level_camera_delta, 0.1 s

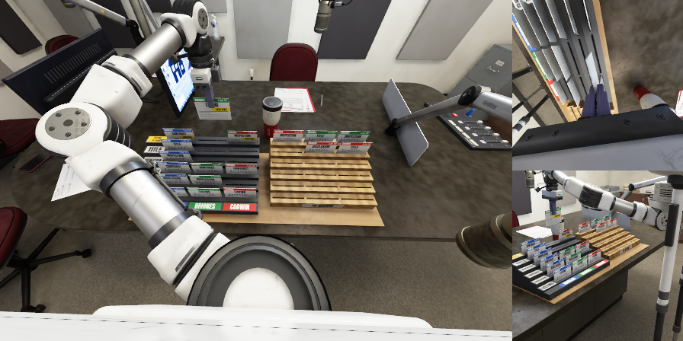R -153 324 542, 1 100 0, 3 0 100, 1. Base. Head 2 52. Camera 634, 0 79 61, 100 0 0

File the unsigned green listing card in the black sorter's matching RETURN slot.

R469523505501499500499 B500500500
